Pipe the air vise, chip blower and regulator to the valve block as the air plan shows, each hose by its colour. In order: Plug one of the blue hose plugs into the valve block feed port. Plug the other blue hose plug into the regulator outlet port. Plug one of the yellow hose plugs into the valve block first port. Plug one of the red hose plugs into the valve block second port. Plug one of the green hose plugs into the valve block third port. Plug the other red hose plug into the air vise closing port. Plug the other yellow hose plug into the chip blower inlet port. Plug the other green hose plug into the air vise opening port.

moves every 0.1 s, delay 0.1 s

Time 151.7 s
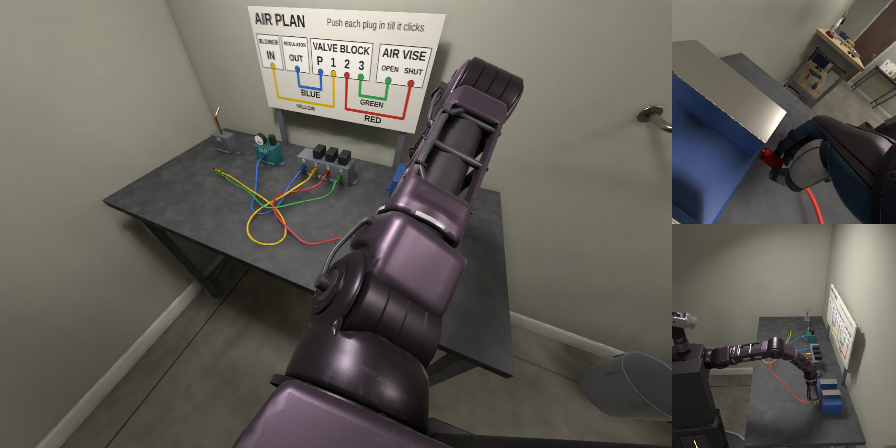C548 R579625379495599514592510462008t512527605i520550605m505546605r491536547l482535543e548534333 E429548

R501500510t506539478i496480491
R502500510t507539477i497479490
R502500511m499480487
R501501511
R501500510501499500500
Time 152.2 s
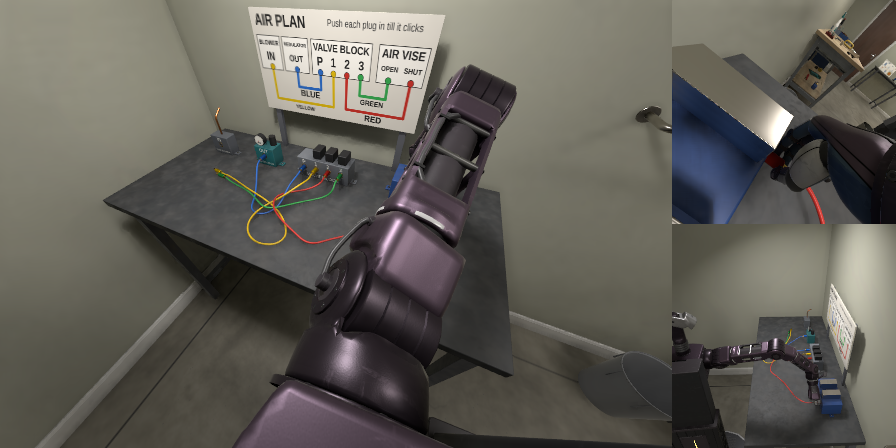C548 R579625382495599514592510461007t510528604i521550605m505546605r491536547l482535543e548536335 E429548

hold
hold
R500499505t507537479i495480491m499480488
R500499501t507535482i495481492m499481489
R499499498t506532484i496482493m499482490
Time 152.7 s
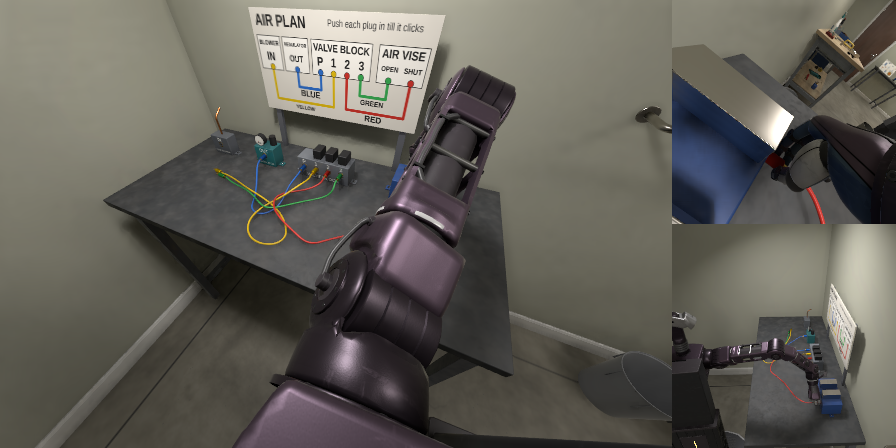C548 R579625381495599514592510462007t511528604i519550606m505546606r491536547l482535543e548535333 E429548

R498499496t506531485i497483493m499483491
R497499495t505530486
Rt504530487i496484493m498484491
R497499495t502521492i500489496m499491494r500500501l500500501
Rt501505498i502501499m500504498r500499503l501499505
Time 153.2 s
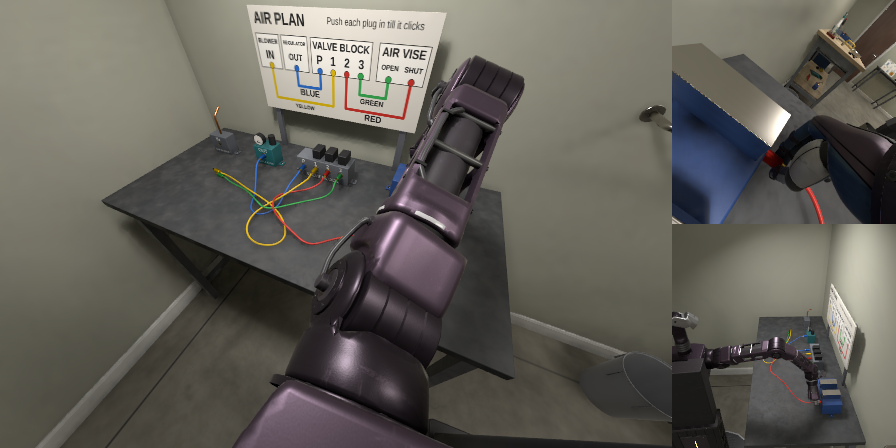C548 R579625379495599515592511462008t513527605i519550606m506546606r491536547l482535543e548533331 E429548

R497499495t500493500i501509500m500513499r500498507l500499504
R497497494t499490500i500510499m500514499r500499504l501498506
R496489492t498490500i500509499m499512500
R495482489502500499500t499494500i500504500m499505500r500500502
R493481485508500496500t500499500i500501500l500500501
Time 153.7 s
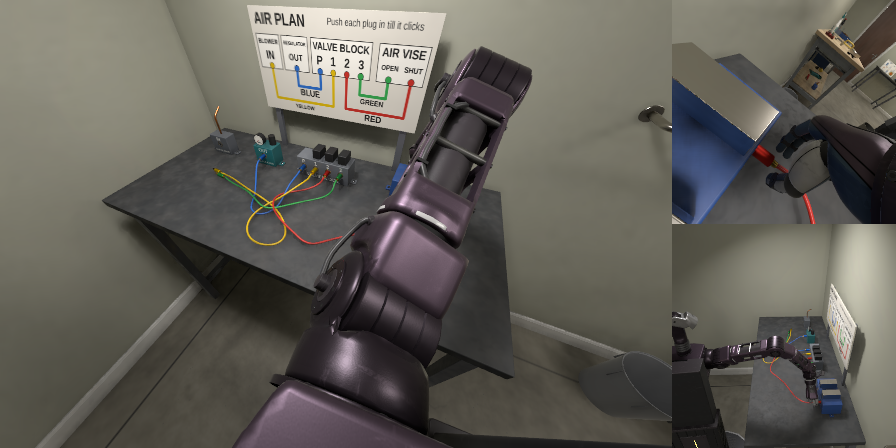C548 R578621376495599515592510462031t513518604i520561605m505561605r491534553l482532550e548528329 E429548

R491484481513501494500
R489486479516501494500i500499500m500499500r500500502e486471492
R489488479517500494500e483475494
R490489479516500494500e484480495
R491491481515500495500
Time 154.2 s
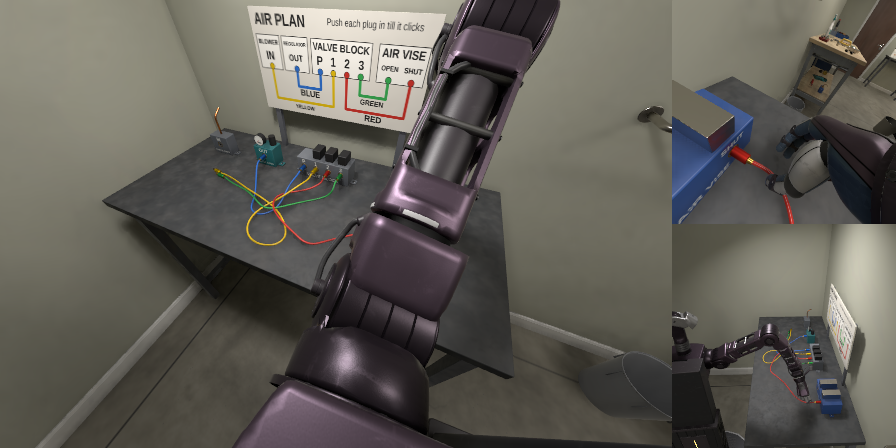C548 R574614367506591541593510465029t513518604i520560605m505560605r491534556l482532550e540514326 E429548

R493493486512501496500
R495495490509501497500
R496497494505500498500
hold
hold
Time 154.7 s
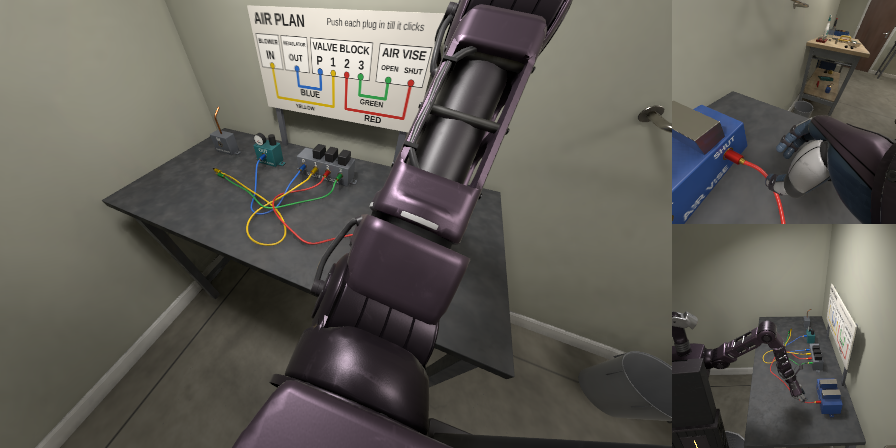C548 R572612363510585553594510466029t513518604i520560605m505560605r491534556l482532550e541512323 E429548

hold
hold
B502500500
B507499500
B515499500
B523498500
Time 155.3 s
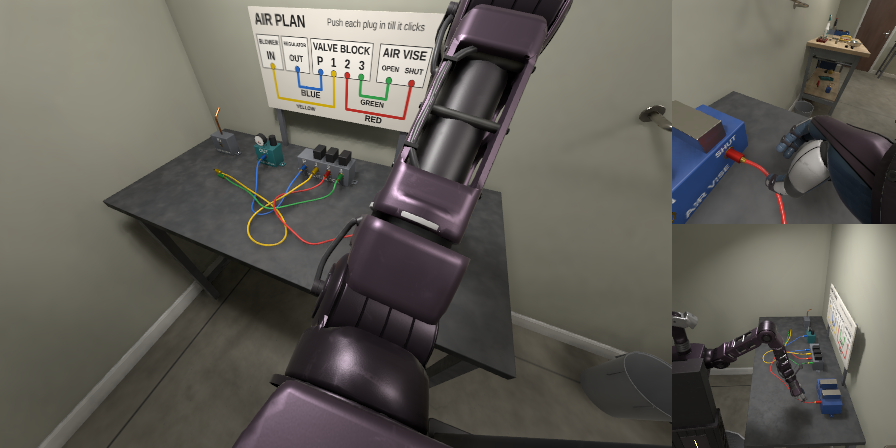C548 R571612363509585553594511466029t513518604i520560605m505560605r491534556l482532550e540512324 E429548

B531497500
B538497500
B545496500
B551496501
B557495501
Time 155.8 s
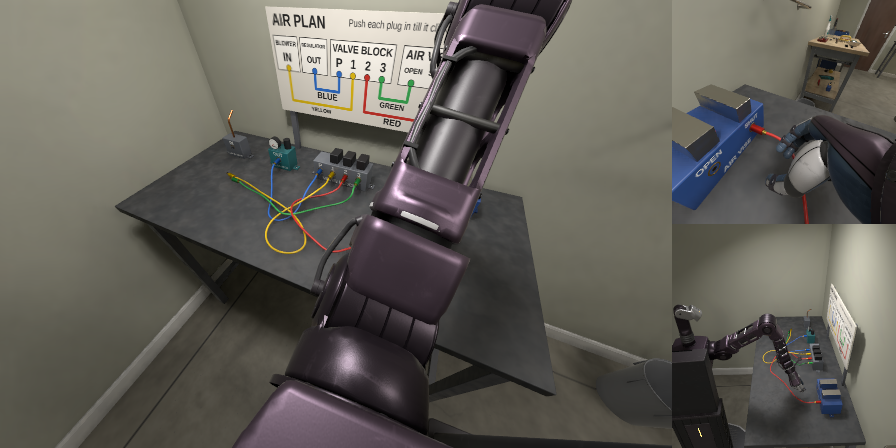C548 R571612363510585552594510466029t513518604i520560605m505560605r491534556l482532550e540512324 E429548

B562495500
B566494500
R499499500 B570494501
B573494501
B575493500
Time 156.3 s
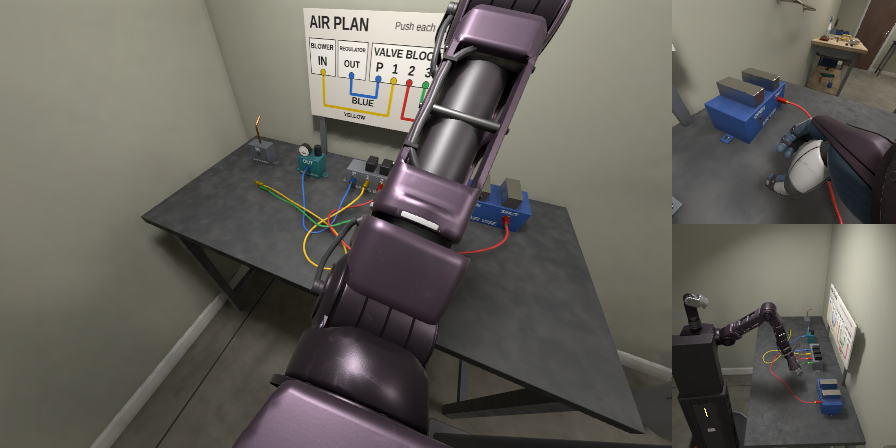C548 R571612363510585552594510466029t513518604i520560605m505560605r491534556l482532550e541512323 E429548

B575493500
B574493501
B574494501
B573494500
B570494500
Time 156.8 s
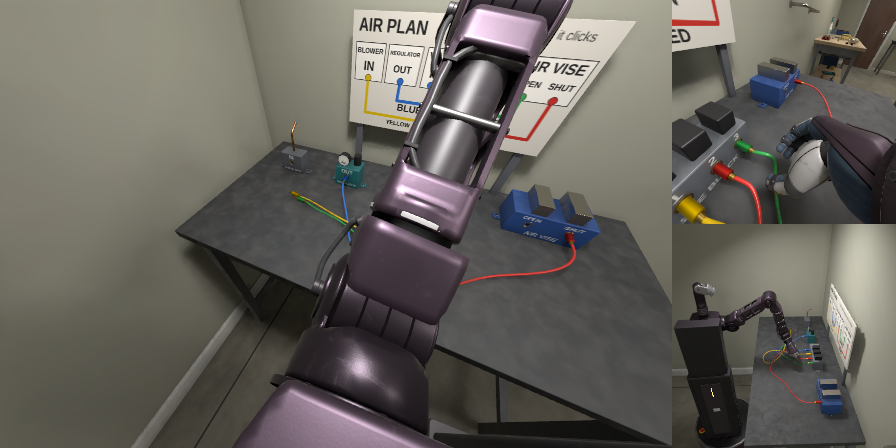C548 R572612363510585552594510466029t513518604i520560605m505560605r491534556l482532550e545512322 E429548

B566494501
B561495501
B556495500
B551496500
B545496500
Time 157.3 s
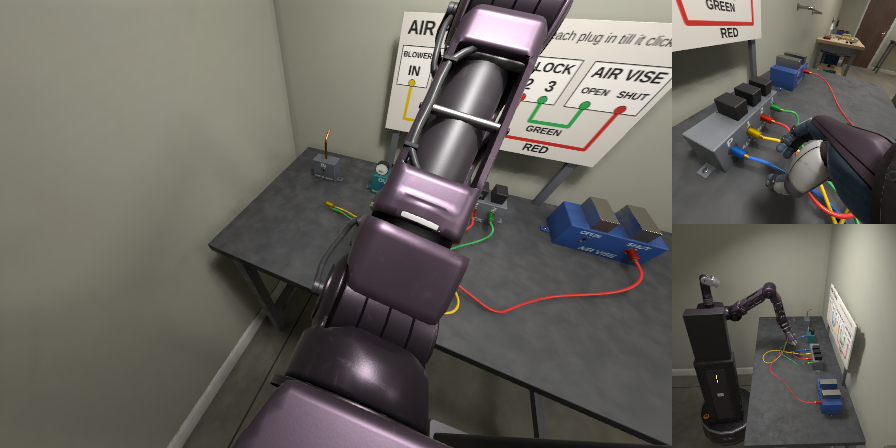C548 R572612363510585552594510466029t513518604i520560605m505560605r491534556l482532550e542512323 E429548

B538497500
B530497500
B522498501
B514499500
B507500500
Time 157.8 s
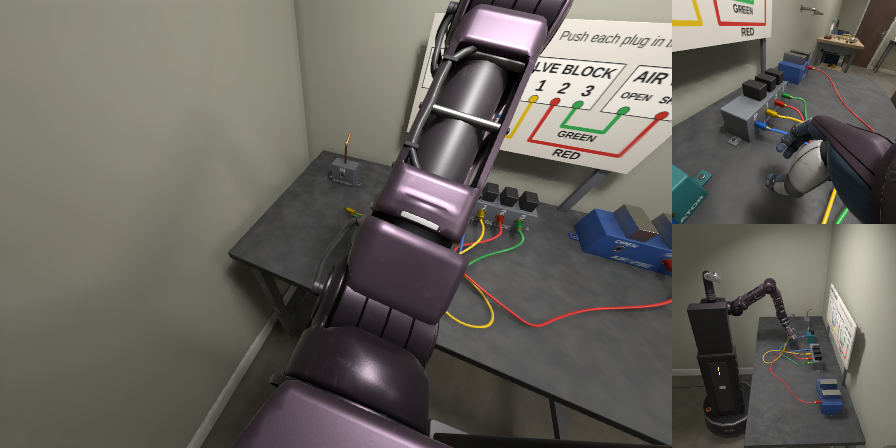C548 R572612363510585552594510466029t513518604i520560605m505560605r491534556l482532550e542512323 E429548

hold
hold
hold
hold
hold
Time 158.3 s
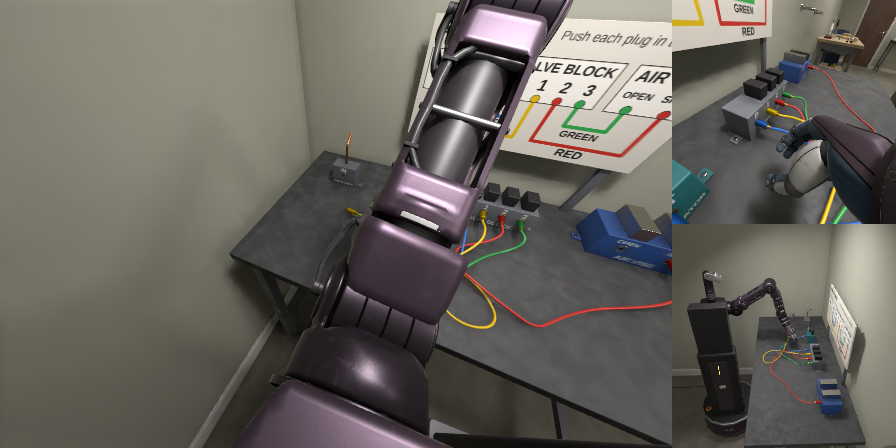C548 R572612363510585552594510466029t513518604i520560605m505560605r491534556l482532550e541512323 E429548

R495500500499496500500
R491500500497492500500
R487501501496487500500
R484502502495484500500
R482503503494482500500
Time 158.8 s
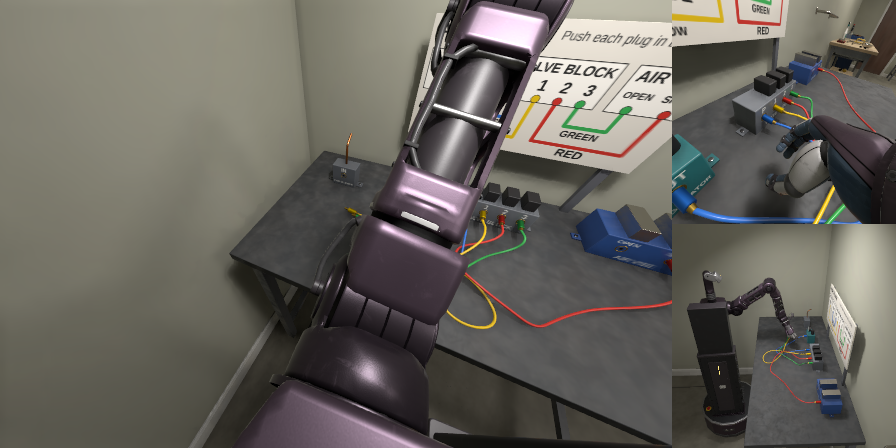C548 R567612364501587549598509481029t513518604i520560605m505560605r491534556l482532550e541511323 E429548

R481502503494481500500
R481502503494481499500
R480502503494481499500
R480502503494481498500
R480502504494481498500
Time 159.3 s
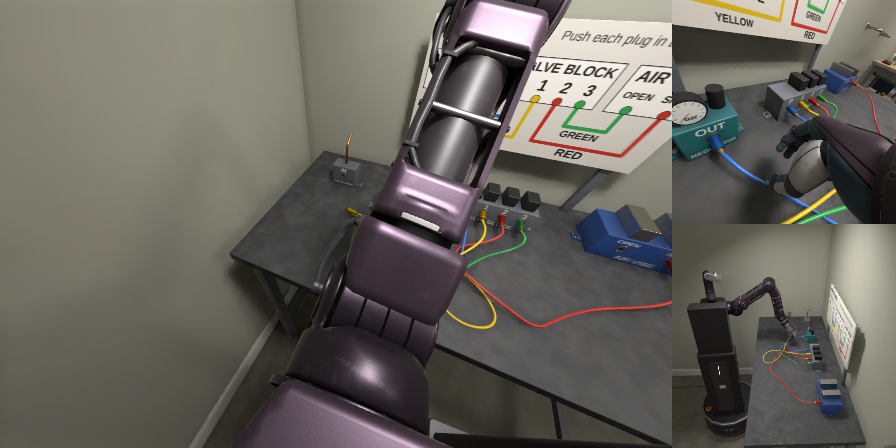C548 R557614366489592537599507513029t513518604i520560605m505560605r491534556l482532550e540510323 E429548

R480503504494480498500
R480503503495480497500
R480503503495481497500
R479504503495481497500
R478506504495481496500
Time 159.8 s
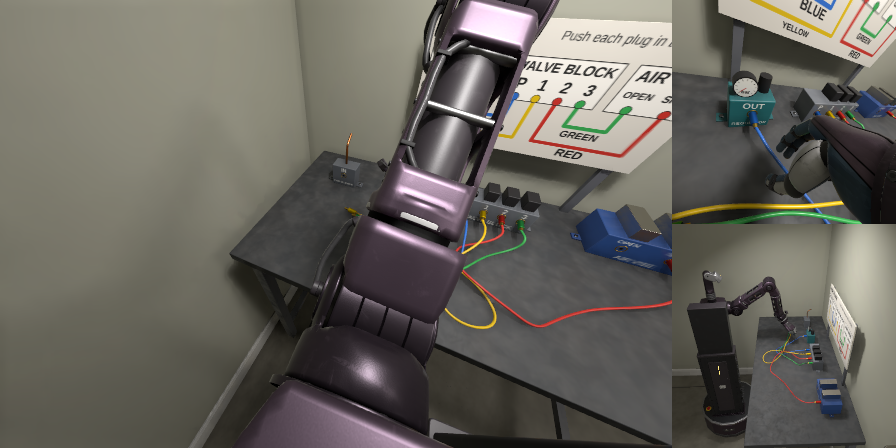C548 R547616367483596523589505545029t513518604i520560605m505560605r491534556l482532550e538510324 E429548

R478507504495481495500
R478508504496481495500
R477509504496481496500e491508510
R478509503497482496500
R480509503497483495500
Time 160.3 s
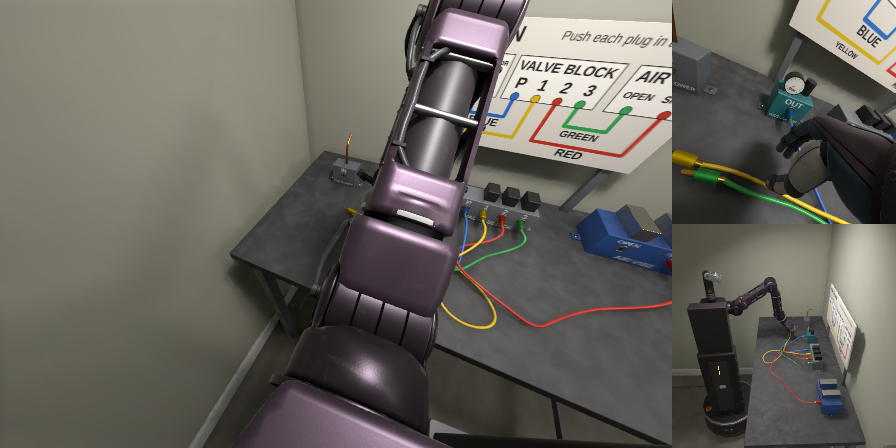C548 R537620369486599510570503572029t513518604i520560605m505560605r491534556l482532550e533514328 E429548

R484507502498487496500
R488504502499491497500
R493502500499495499500
hold
hold
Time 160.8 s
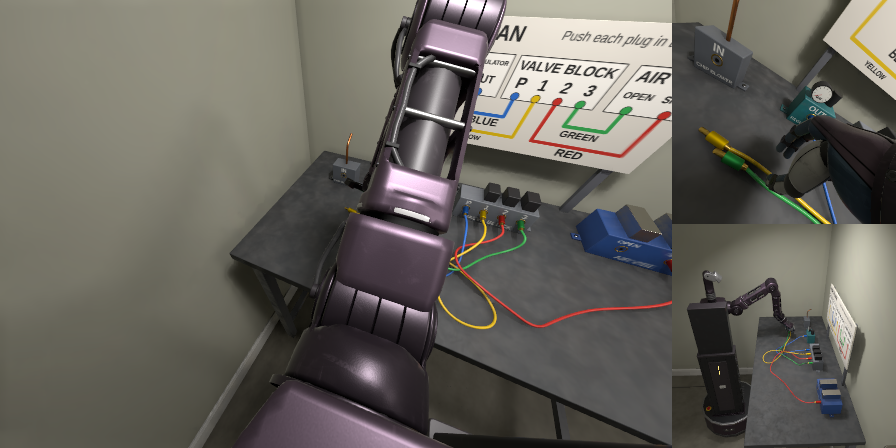C548 R532623370489599505558502581029t513518604i520560605m505560605r491534556l482532550e532515330 E429548

hold
hold
R502507507t500489500i500511500m500512500
R505514514501499500500
R507518516t500490500
R506516513i500504500m500503500
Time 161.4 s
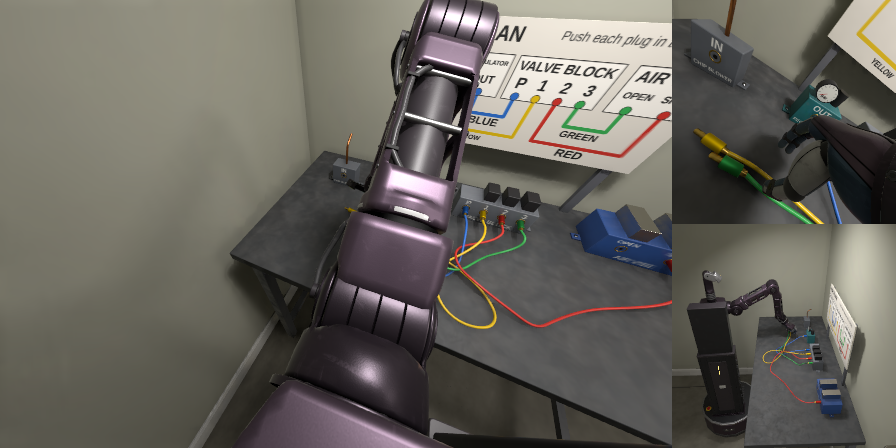C548 R534627374489599506558502582049t513509605i520570605m505571605r491534556l482532550e533520333 E429548

R503514508
R500511502
R496508496
R492506491
R488503487
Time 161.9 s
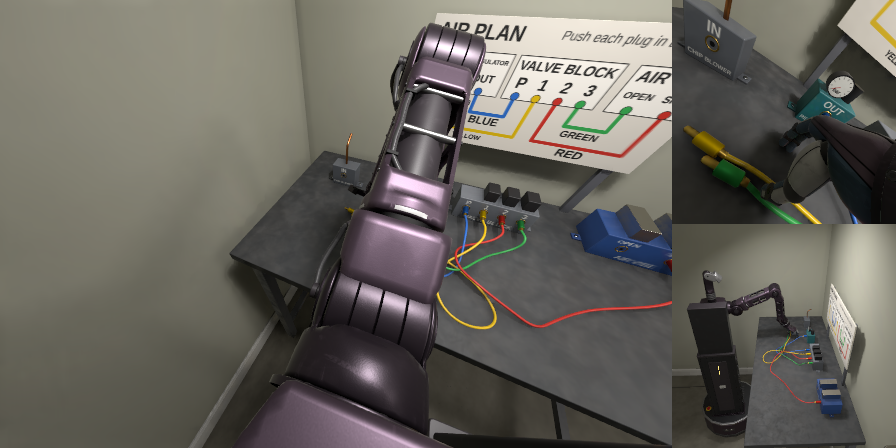C548 R533633375489599506558501582051t513508604i520572605m505571605r491534556l482532550e534526335 E429548

R485500484t500506500i500495500m500495500
R485496484
R487491488t500505500i500490500m500490500
R486484501t500504500i500495500m500495500
R484479513t500504500i500495500m500495500
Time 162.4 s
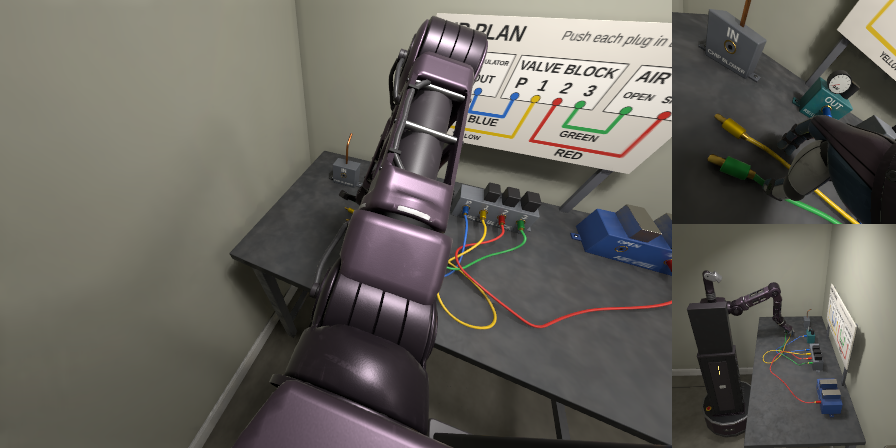C548 R527630370489599506558501582037t513514605i520563605m505563605r491534556l482532550e533523334 E429548

R484482519t500504500i500497500m500497500e483487499
R486489517t500500499i500499500m500499500
R491495511t500507499i500496499m500496499r500500499l500500499
Rt499500500i500499500m501500500r500499500l500501500
Rt501509499i500495499m500496499r500500499l500500499
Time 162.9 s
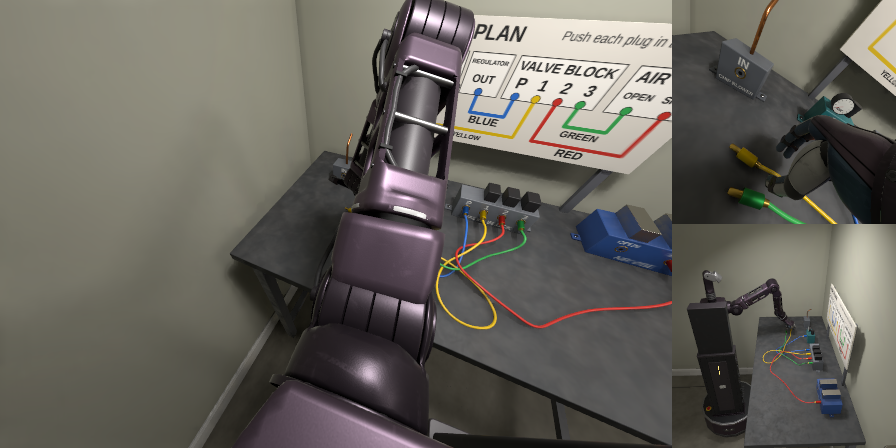C548 R522625377489599506558502582028t512519604i520559605m506559605r491534555l482533550e527519334 E429548

R500499499t500498500i500501500m500501500r500500501l501500500
Rt500499500
Rm500502501
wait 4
R500500499
hold
hold
